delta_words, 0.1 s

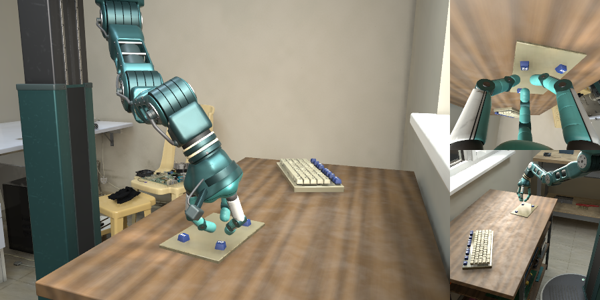R -6 265 672, 12 89 44, -69 -24 68, 21, tips 0 -19 152, 17 10 152, -16 9 153. Base. Camera 319, 0 19 98, 100 0 0

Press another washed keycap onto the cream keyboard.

R down 1 near 1 cw 1 open 1t500500500i501501500m500500500 B500500500
